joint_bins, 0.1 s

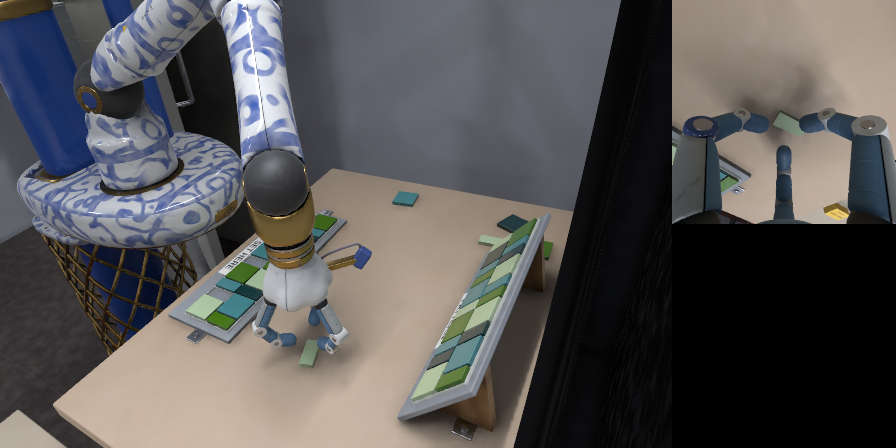R joints -16 54 -42 100 49 46 20, 525 -122 25, 0 0 -100, 32 -95 0, 37, tips 0 -27 133, 24 13 133, -23 13 132. Torso joints 596. Base. Camera 854 -465 523, -50 67 -55, 84 53 -12

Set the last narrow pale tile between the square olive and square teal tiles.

129 130 130 128 129 126 127 67 128 128 128 128 128 128 128 128 128 128 128 128 128
